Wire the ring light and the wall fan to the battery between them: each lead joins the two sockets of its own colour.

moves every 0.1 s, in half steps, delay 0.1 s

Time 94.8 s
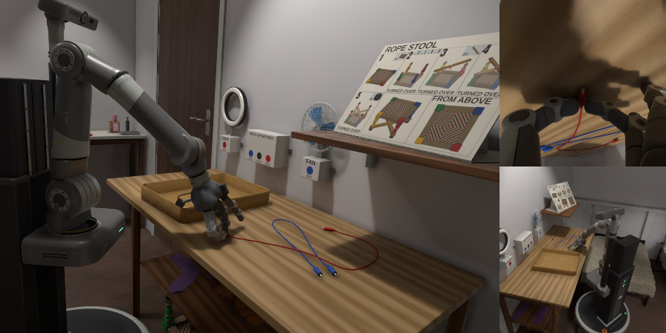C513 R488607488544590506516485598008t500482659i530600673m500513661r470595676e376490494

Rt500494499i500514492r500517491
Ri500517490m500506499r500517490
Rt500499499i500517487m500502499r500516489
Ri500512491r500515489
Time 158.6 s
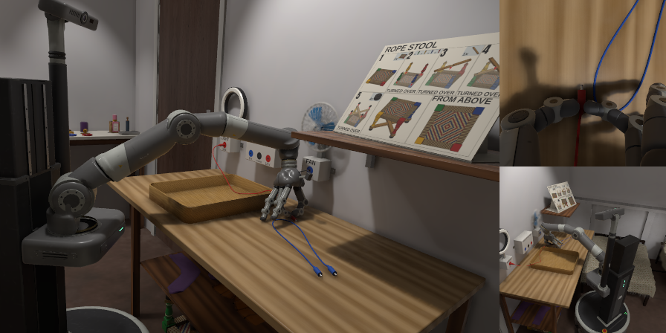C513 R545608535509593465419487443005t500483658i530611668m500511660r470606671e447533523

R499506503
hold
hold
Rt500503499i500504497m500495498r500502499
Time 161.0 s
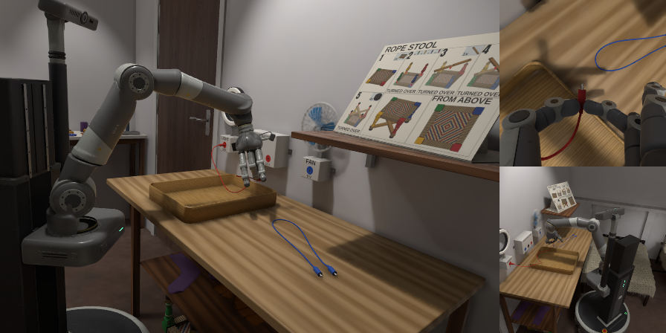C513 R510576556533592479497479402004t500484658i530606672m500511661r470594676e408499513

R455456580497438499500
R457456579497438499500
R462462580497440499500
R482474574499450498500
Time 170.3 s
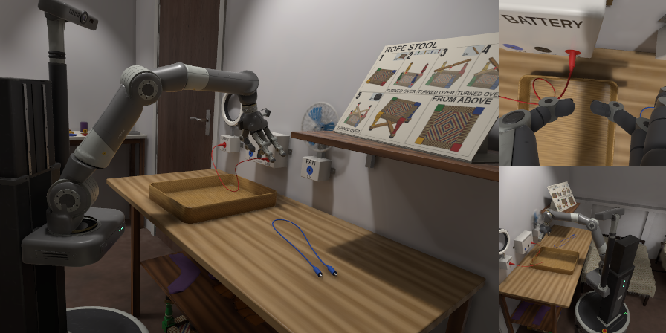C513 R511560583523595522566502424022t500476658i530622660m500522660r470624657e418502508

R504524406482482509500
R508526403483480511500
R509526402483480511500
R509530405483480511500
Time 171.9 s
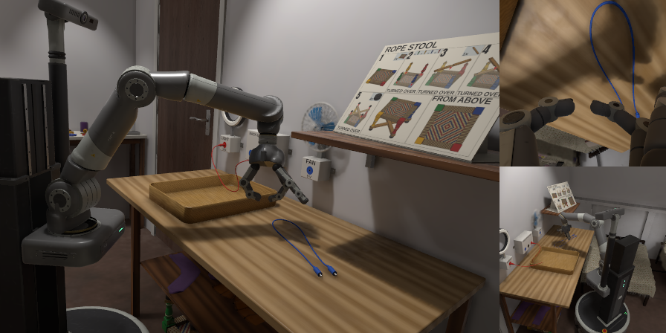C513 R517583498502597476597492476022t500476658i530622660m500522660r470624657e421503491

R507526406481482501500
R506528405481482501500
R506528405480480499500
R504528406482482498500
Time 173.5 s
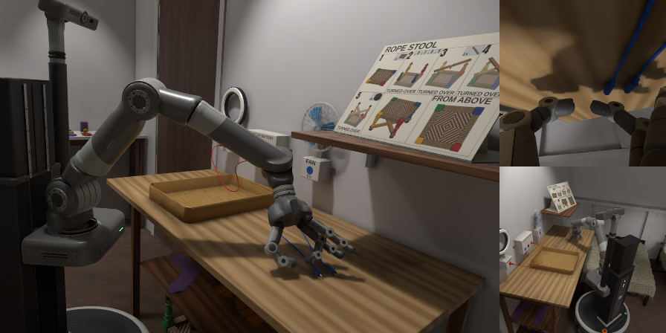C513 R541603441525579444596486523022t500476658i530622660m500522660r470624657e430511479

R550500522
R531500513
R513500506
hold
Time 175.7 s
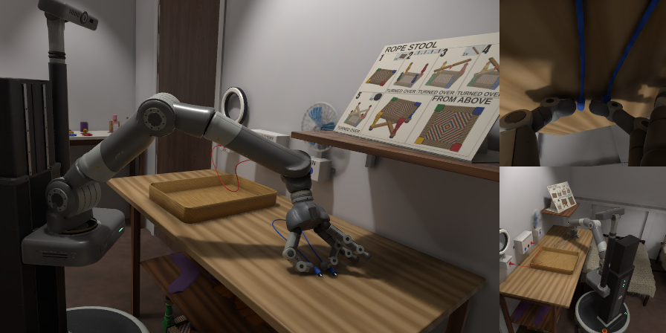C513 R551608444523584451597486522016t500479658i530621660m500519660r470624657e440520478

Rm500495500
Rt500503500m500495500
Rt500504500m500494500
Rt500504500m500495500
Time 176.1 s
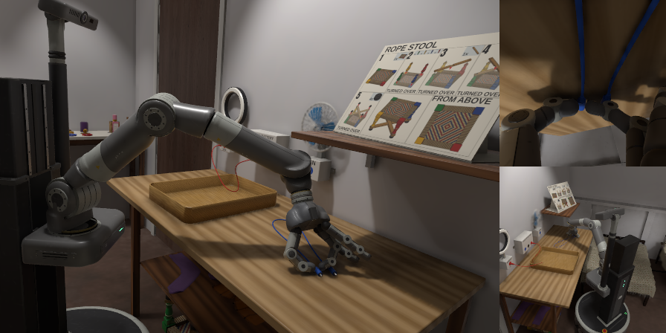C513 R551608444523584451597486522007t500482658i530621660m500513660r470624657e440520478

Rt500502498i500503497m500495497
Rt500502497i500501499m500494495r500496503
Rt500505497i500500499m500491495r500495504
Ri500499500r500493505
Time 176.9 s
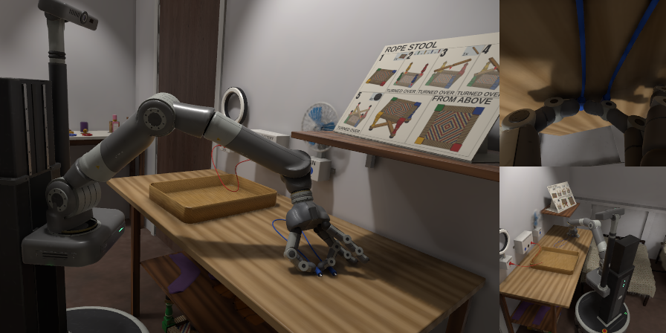C513 R551608444524584451597486522005t500483658i530616665m500511661r470615664e440520478

R500500500i500493505m500488493r500495504
R500494500496500501500i500492505m500487493r500496503e499500498
R493488497492502498500t500509495i500494504m500486492r500496503
R483482492489502498500i500495503m500485492r500494504
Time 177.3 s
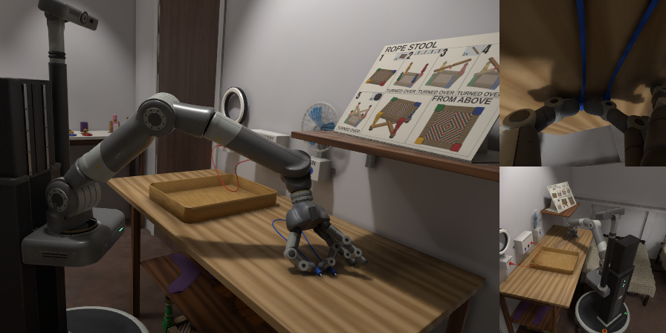C513 R551608444524583450597486522005t500483658i530610668m500511661r470609668e440520478

R467480486489502498500t500510494i500494503m500485491r500494504
R447482478492502498500i500494504m500484491r500493504
R428486471493500500500i500493504
R416490465i500493503r500495502
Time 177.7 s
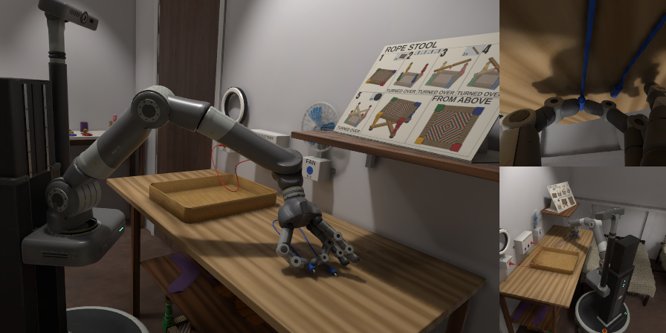C513 R544604441524579444597486522005t500483658i530603672m500511661r470603673e434514479

R416494474500498500500i500496502r500496502
R423494493501494502500t500512493i500496502m500482488r500495502
R439490524501486502500t500513492m500481487r500497501
R453484553503480501500i500499500m500480487r500499500
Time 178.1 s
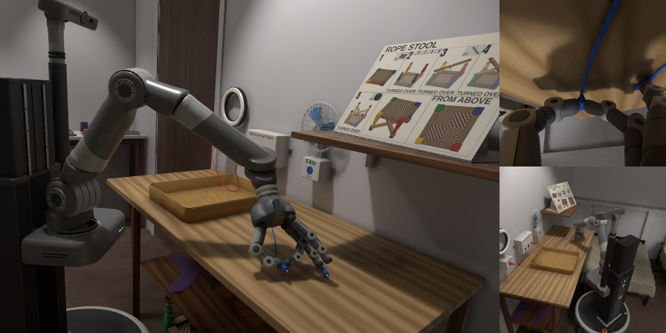C513 R526602436526578443596486525005t500483659i530598675m500511661r470597675e419504480

R465480574503474501500t500514491i500501499m500479486r500503499
R474478587501470502500i500503498r500504498
R477478595501470502500t500515491i500505498m500478485r500505498
R478478597503470501500i500504498m500477485
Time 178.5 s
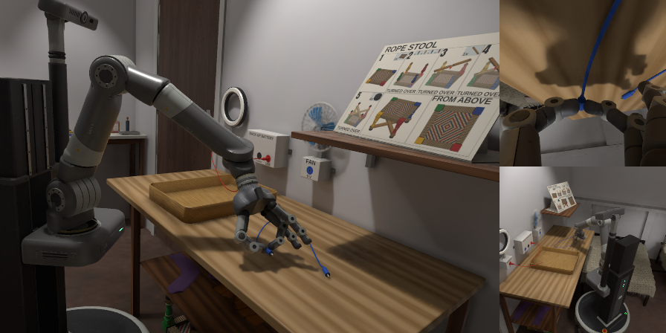C513 R517598451537578450589485543005t500483659i530598675m500511661r470598675e405496485

R478480594504470502500t500516490m500476484
R477480592504468502500
R478480594503468501500m500475482
R477478595503470501500
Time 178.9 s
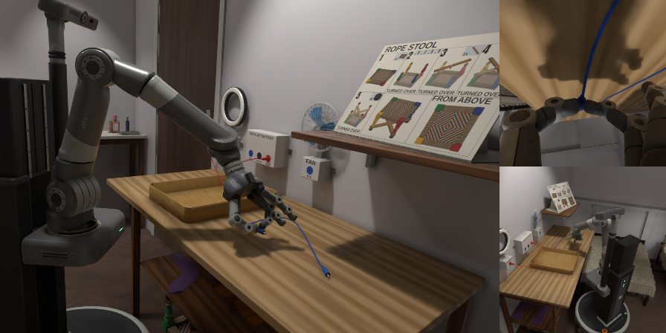C513 R512593475548579463575485565004t500484659i530601673m500511661r470601673e390492493

R478478594504470502500t500517489i500499501m500474482r500499500
R478478594504468502500i500498501m500473481r500498501
R478478594503468501500t500518488m500472480r500498501
R478480594503468501500i500497501r500498501
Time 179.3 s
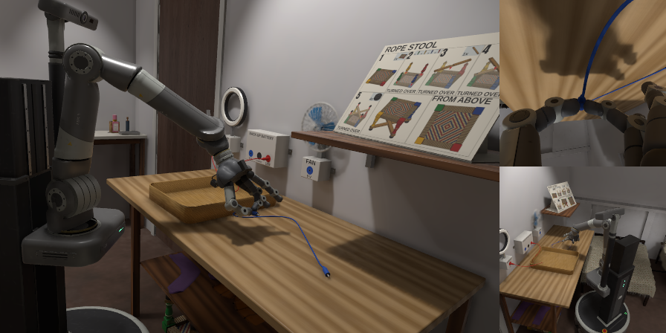C513 R507588496555580476557484580004t500483659i530600674m500511661r470600674e380490497

R478480594504468502500t500519487i500498501m500471479r500498501
R480478593504468502500
R478478594504470502500t500520486i500498501m500470477r500497501
R478480594504468502500
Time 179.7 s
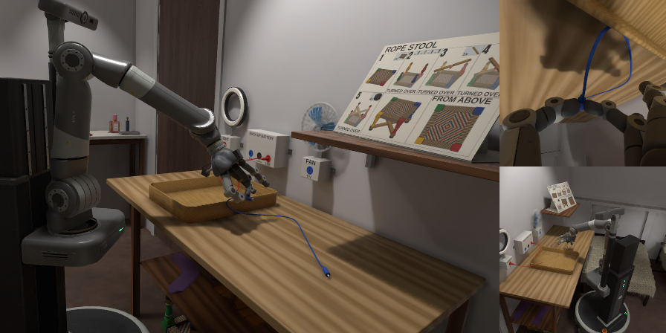C513 R502584514558581490539483590004t500483659i530598675m500511661r470599675e374490499

R478480594502468503500
R480478593502468503500i500498501r500499501
R480478593504468502500
R480480593503468501500
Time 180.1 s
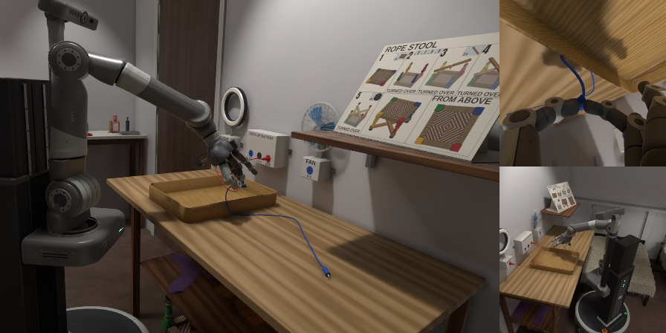C513 R497579535558582504517483597004t500483659i530597675m500511661r470596675e370490500

R478480594501468502500
R478480594502468503500
R480478593502468503500
R480478593502468503500
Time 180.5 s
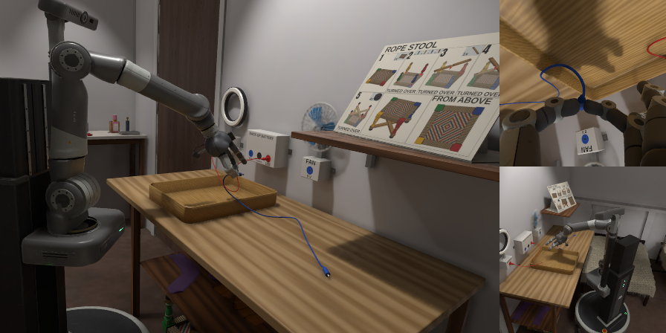C513 R492574559553582520490482598004t500484659i530595676m500511661r470595676e372490500

R481480594502468503500
R481480594503470501500
R480478593503468501500t500519487i500498501m500471479r500498500
R478478594501468502500t500516489i500497501m500476483r500497501
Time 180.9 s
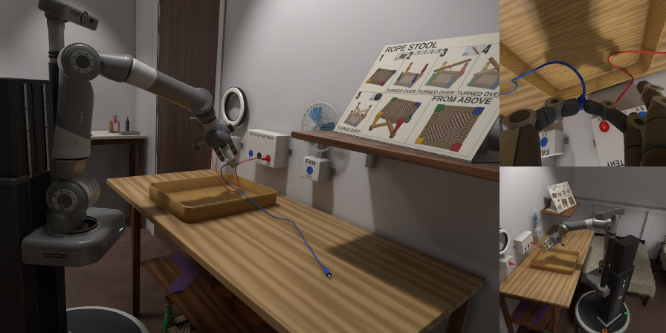C513 R488570577546583531471481594004t500484659i530595676m500511661r470595676e377490500

R481480594502468503500t500514491m500478486
R484482592502470503500m500479486
R496486587501474502500e567512511
R511496582501478502500
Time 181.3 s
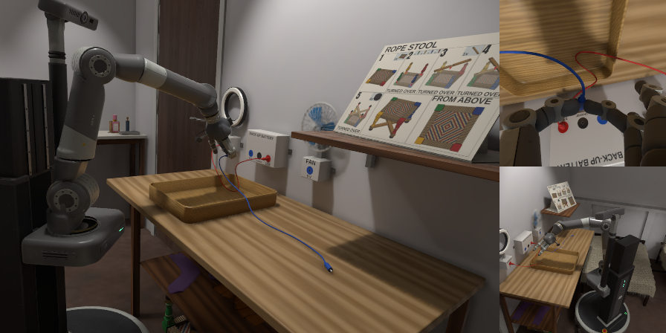C513 R483566598536584541450480584004t500483659i530592677m500511661r470593677e387491503

R529508569501486502500t500511493m500483489
R538516557503492501500t500513492i500501500m500480487r500501500
R538516539t500515490m500477484
R532512522502500499500t500517489i500502500m500475482r500501499
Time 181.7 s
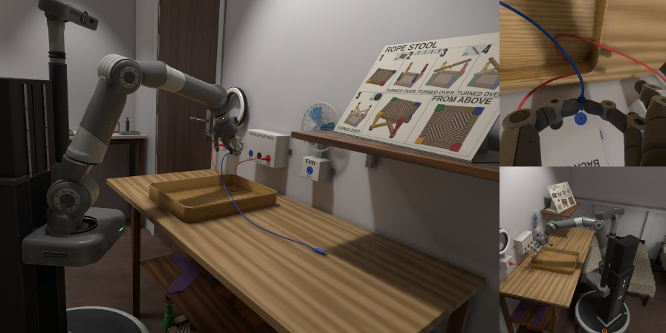C513 R488567614530584545440479578004t500483659i530593677m500511661r470593677e404496507

R518508512i500501500
Rt500513492i500497501m500480487r500497501
Rt500510493i500497501m500484490r500498501
Ri500499500r500499501
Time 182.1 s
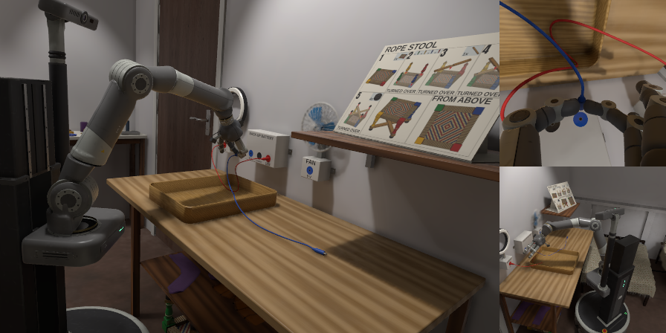C513 R492569617530584546440479577004t500483659i530594677m500511661r470593677e410499510

Rr500501500
hold
Ri500502499r500502499
R502496499
hold
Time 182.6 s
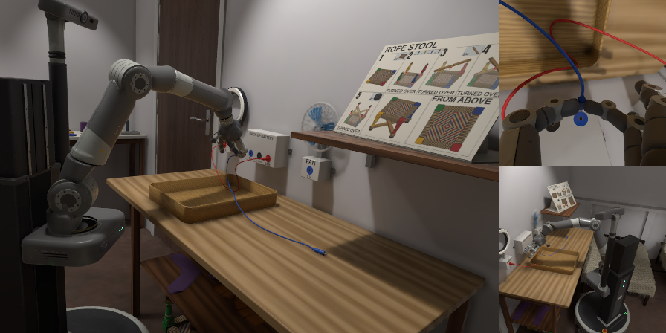C513 R492569617530584546440479577004t500483659i530593677m500511661r470593677e409498509

hold
hold
R505500504
R511500509
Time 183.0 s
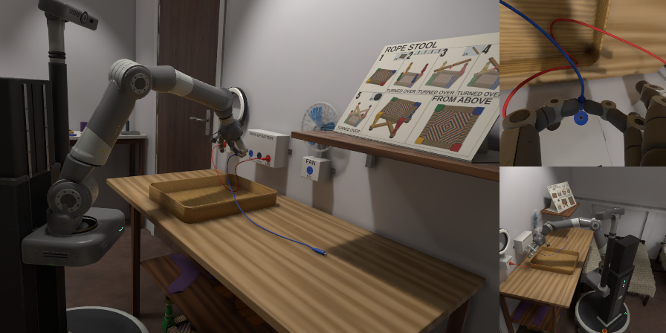C513 R492569617530584546440479577004t500483659i530594676m500511661r470594676e409498509

R519500514
R525498519
R525498519
R523500516
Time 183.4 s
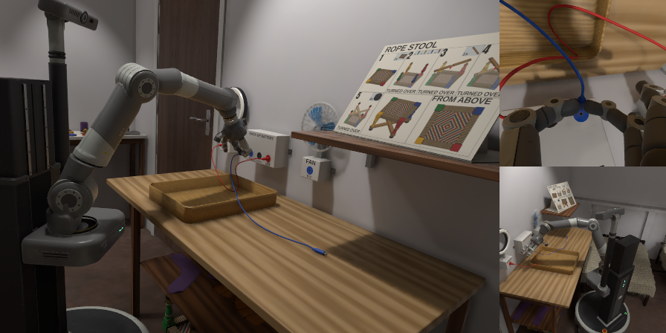C513 R498568621530584546440479577004t500483659i530594676m500511661r470594676e415502513

R516500513
R512500511
R509498506
R508498504
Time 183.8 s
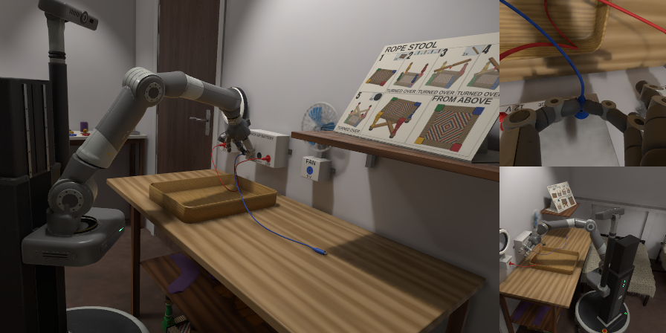C513 R500568624530584546440479577004t500483659i530594676m500511661r470594676e418504515

R505500504
R502500503
R503498501
R503498501
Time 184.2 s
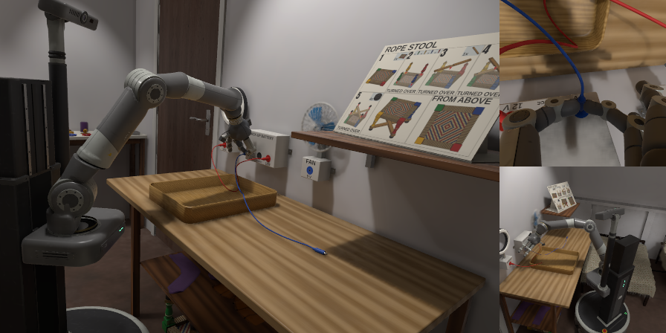C513 R501568624530584546440479577004t500483659i530594676m500511661r470594676e419504516

R504500502t500511493m500482489
Rt500513492m500480487
R504498502497500499500t500515490m500477484
R504498502496500498500t500517489m500474482
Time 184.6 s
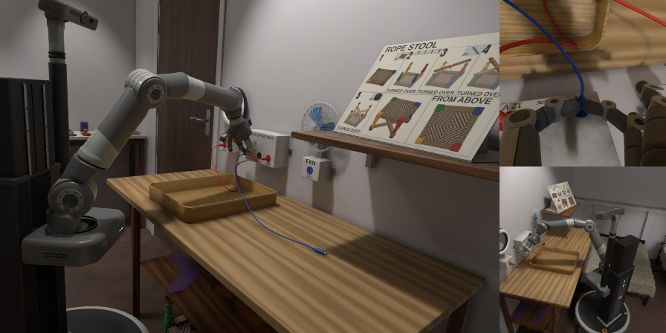C513 R501568625530584546440479577004t500483659i530594676m500511661r470594676e419505516

R504500502490500492500t500518487m500472479
R502500503484500487500t500520486m500469477
R503502505480500484500
R503502505479500483500
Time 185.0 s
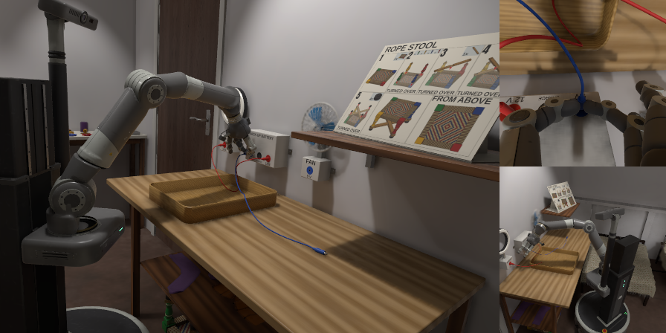C513 R502568625537586536439493579004t500483659i530594676m500511661r470594676e417505521

R503502505481500486500
R503500505487500492500
R504502502494500494500
R504502502
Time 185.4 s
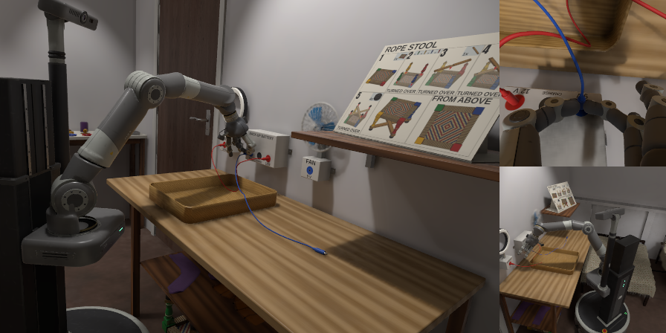C513 R502568625543586528439505579004t500483659i530594676m500511661r470594676e415506525

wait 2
R503502501t500511494m500483490
R502502499t500499500m500499500
R499502498t500498500m500501500
R498502497t500497500m500503500
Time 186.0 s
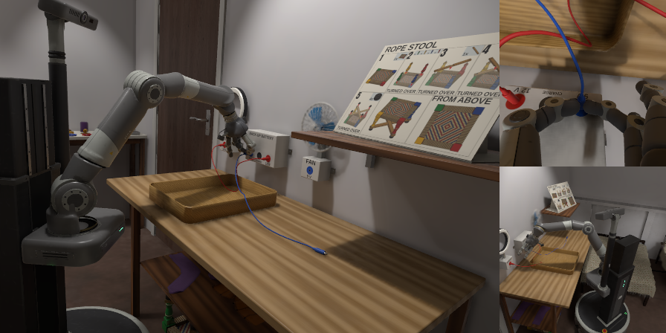C513 R502568625544585528439505579004t500483659i530594676m500511661r470594676e415505525

R494502494498502504500t500496500m500505500
R490502492494502509500t500494500i500509496m500508500r500509496
R490504492492500513500t500497499i500517491m500506499r500519490
R490506492488500515500t500499499i500517491r500523486
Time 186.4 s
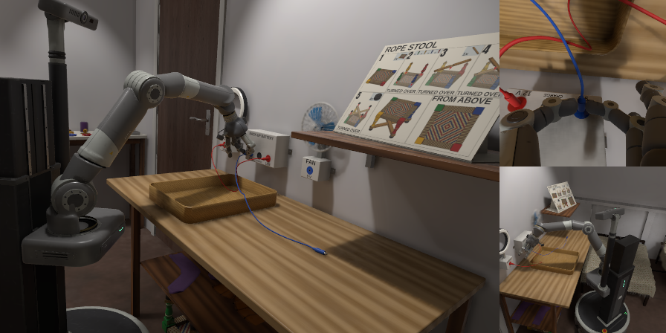C513 R501569624541587526439505579013t500480659i530596676m500515661r470596676e415506525

R491506494487502516500t500501499i500516490m500501499r500519487
R495506496488502515500i500515489r500512491
R501504497i500512491r500508493
R500502500498500504500i500508493
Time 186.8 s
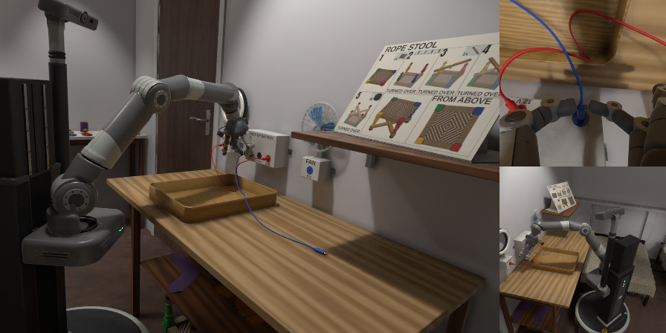C513 R499570622531593518439505579017t500479658i530616664m500519660r470620661e420510530

Rr500502498
Ri500502498
Ri500504496r500503497
Rr500505496
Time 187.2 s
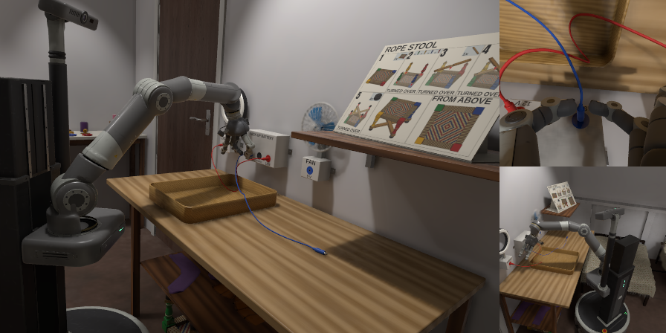C513 R499570622530594517439505579017t500479658i530621660m500519660r470621660e420511531

Rt500505500i500503497m500495500r500504497
hold
Rm500495500
Rt500504500m500495500
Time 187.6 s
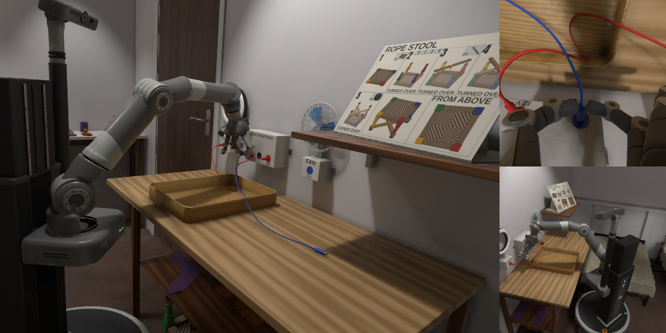C513 R499570622530594517439505579009t500482658i530621660m500515660r470624658e420511531

Rt500503500m500495500
Rt500504500m500495500
Rt500499500m500498500
Rt500506496i500502498m500490494r500497503
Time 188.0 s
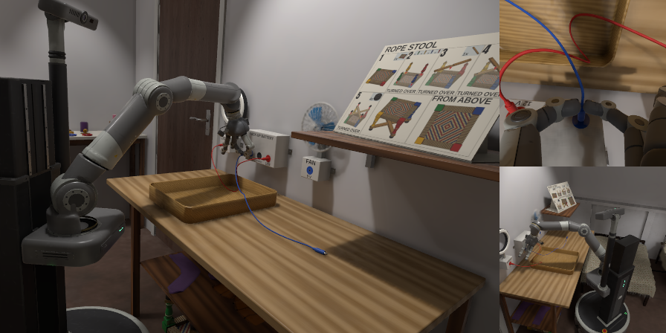C513 R499570622530594517439505579002t500485659i530621661m500511661r470625657e420511531

R502500499t500514491i500499501m500478485r500493506
Rt500519487i500495504m500471478
R500498500t500519487i500493505r500492506
Ri500492506m500473480r500492506
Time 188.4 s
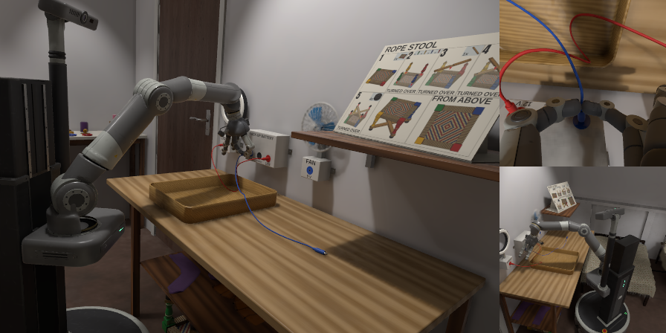C513 R499571622530594517439505579000t500486658i530616665m500508659r470618663e420511531

Rt500519487i500492506r500492506
Ri500492505m500472479r500492505
Rt500520487i500495503r500492505
Ri500498501r500492505
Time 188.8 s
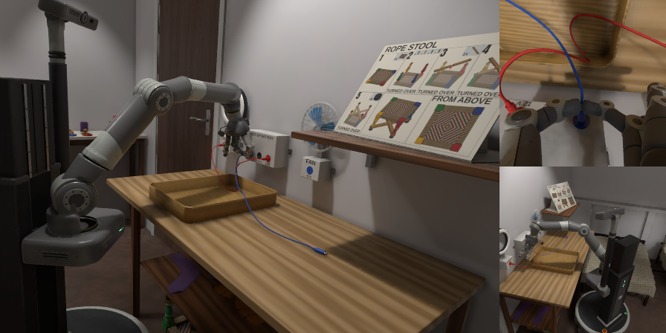C513 R499571622529594517439505579000t500486658i530607671m500508660r470609669e420511531

Ri500496502r500492505
hold
hold
Ri500495502r500498501
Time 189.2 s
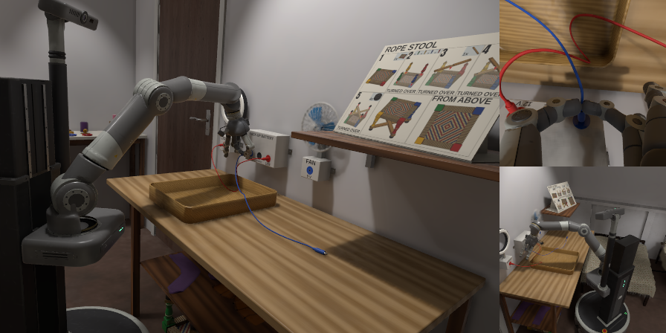C513 R499571622529594517439505579000t500486658i530603673m500508660r470600674e420511531

R499496503
R499494503i500496502
R499494503i500495502r500499500
R502494503
R504494507498500497500
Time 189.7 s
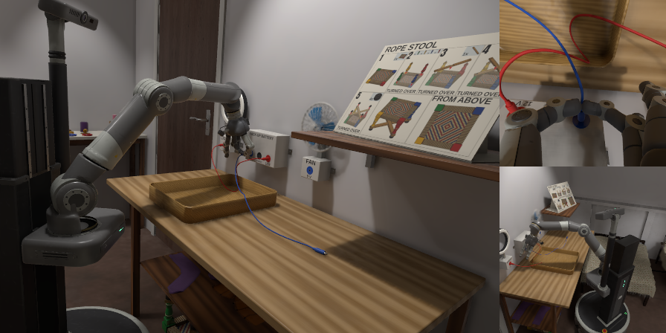C513 R499570622529594517439505579000t500486659i530598675m500508660r470599675e420511531

R507496507492500491500t500520486r500497501
R508496509483498485500
R508496509479498483500
R507496510478500481500
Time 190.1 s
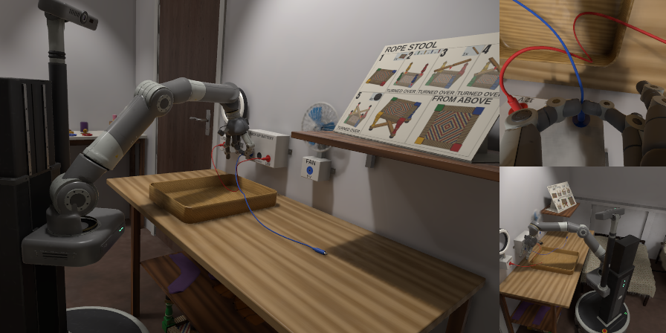C513 R500570623534594510440513579000t500486659i530595676m500508660r470596676e420513535

R511496509479500480500
R513496513481498482500
R512496511487498487500
hold
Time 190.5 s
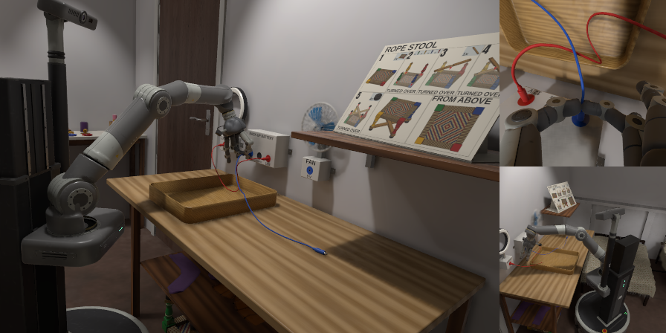C513 R500570623544589496442532575000t500486659i530595676m500508660r470596676e417516543

R514496510499498496500
hold
hold
R510496508m500472479
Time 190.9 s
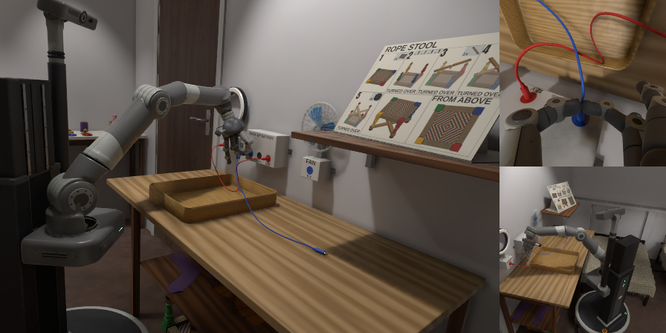C513 R500570623546588494443535574000t500486659i530595676m500508660r470596676e416516544

R508496504t500513490i500508496m500480486r500507497
R504496502t500501496i500517491m500498496r500519489
R500494500t500491499i500525484m500512500r500519488
R497490499503500501500t500490500i500517489m500514500r500516489
